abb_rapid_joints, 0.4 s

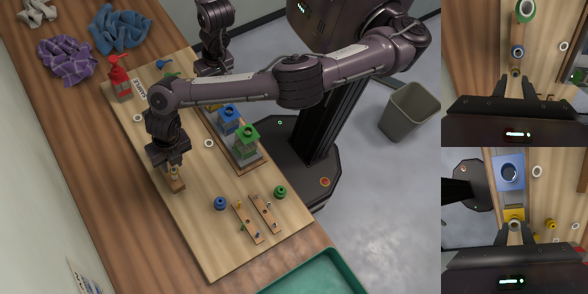R joints 104 30 -114 119 -70 1 88, 378 -95 164, 0 -1 -100, 100 0 0, 27. L joints 101 3 -128 54 -66 29 54, 613 89 167, -1 3 -100, -100 -1 1, 32. Torso joints 794. Base. Camera 770 558 1168, -26 -40 -88, -86 50 3
T_ROB_R: MoveAbsJ [103.5,29.8,-114.2,119.4,-69.6,1.4,87.7], vmax, fine, tool0;
T_ROB_R: g_MoveTo 26.6;
T_ROB_L: MoveAbsJ [100.9,2.7,-127.9,54.2,-66.4,29.3,54.2], vmax, fine, tool0;
T_ROB_L: g_MoveTo 31.5;
Set_torso [793.8];
Set_base [0.0,0.0,0.0];

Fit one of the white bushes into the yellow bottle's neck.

T_ROB_R: MoveAbsJ [102.8,30.0,-114.6,118.8,-68.8,1.1,86.4], vmax, fine, tool0;
T_ROB_R: g_MoveTo 17.6;
T_ROB_L: MoveAbsJ [100.0,3.7,-127.3,56.2,-65.1,26.3,55.6], vmax, fine, tool0;
Set_base [-0.1,0.1,0.0];
